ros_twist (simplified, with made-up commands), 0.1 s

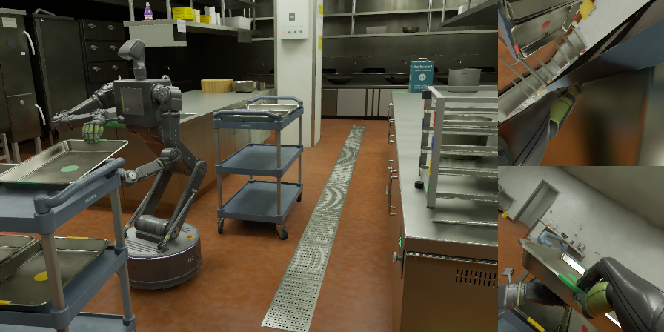R 442 102 928, 51 36 -78, 64 44 62, 0, tips 17 39 121, 21 51 125, 4 49 123, -13 46 121, -28 50 109. L 561 186 889, 37 -21 90, -80 43 43, 28, tips 55 -104 75, 26 -141 101, 5 -153 102, -18 -145 97, -40 -122 85. Base. Camera 1691 1741 1314, -82 -52 -26, -53 85 -2

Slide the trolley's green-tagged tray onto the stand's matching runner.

right_twist: {linear: {x: -0.108, y: -0.043, z: -0.009}, angular: {x: 0.00, y: 0.00, z: 0.00}}
right_gripper: {position: 0.000}
right_thumb: {thumb_x: 0.000, thumb_y: 0.000, thumb_z: 0.000}
right_index: {index_x: 0.000, index_y: 0.000, index_z: 0.000}
right_middle: {middle_x: 0.000, middle_y: 0.000, middle_z: 0.000}
right_ring: {ring_x: 0.003, ring_y: -0.009, ring_z: -0.010}
right_little: {little_x: 0.000, little_y: 0.000, little_z: 0.000}
left_twist: {linear: {x: -0.008, y: -0.007, z: 0.145}, angular: {x: 0.00, y: 0.00, z: 0.00}}
left_gripper: {position: 0.028}
left_thumb: {thumb_x: 0.000, thumb_y: 0.000, thumb_z: 0.000}
left_index: {index_x: 0.000, index_y: 0.000, index_z: 0.000}
left_middle: {middle_x: 0.000, middle_y: 0.000, middle_z: 0.000}
left_ring: {ring_x: 0.000, ring_y: 0.000, ring_z: 0.000}
left_little: {little_x: 0.000, little_y: 0.000, little_z: 0.000}
cmd_vel: {linear: {x: 0.000, y: 0.000}, angular: {z: 0.00}}
